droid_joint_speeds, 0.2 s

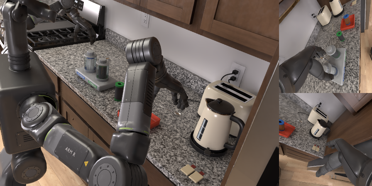R joints 121 77 -69 118 -85 104 -139, 339 -344 1272, 0 0 -100, 100 0 0, 96, tips 15 -12 123, 21 106 124, 4 106 125, -13 107 122, -28 104 102. L joints 136 85 -112 83 115 -84 -39, 402 503 1170, 1 0 -100, -76 64 -1, 80, tips 15 1 124, 21 -94 126, 4 -94 125, -13 -95 121, -27 -96 107. Torso joints 335. Base. Camera -100 -848 1702, 49 71 -51, 85 -51 11

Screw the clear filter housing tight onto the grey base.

done
